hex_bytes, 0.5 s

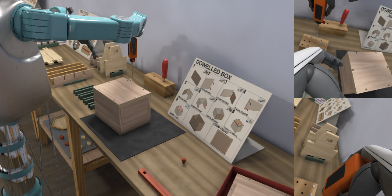R -76 516 1481, -8 100 6, -10 -7 99, 34, tips 1 22 122, 21 69 124, 5 72 127. L -275 452 1268, 28 52 -81, -65 -51 -56, 96, tips 16 13 123, 21 -104 125, 4 -106 126. Base. Camera 739, 1 48 88, 100 -1 0

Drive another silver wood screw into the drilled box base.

9235FE69D828827601CC1800800800800800800800800800800800800800800800004800800800800800800800800800800800800
